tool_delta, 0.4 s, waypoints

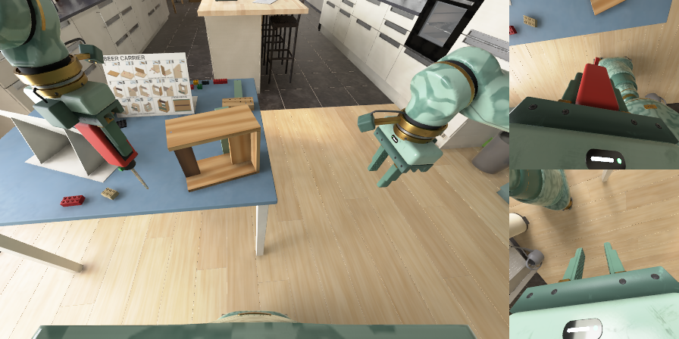R 284 342 272, 0 100 0, -6 0 100, 37. L -274 254 272, 2 100 1, 96 -1 -26, 42. Base. Head 0 50. Camera 632, 0 77 64, 100 0 0

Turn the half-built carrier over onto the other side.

R501500500500500500500 L500499499500500500490 B524609448
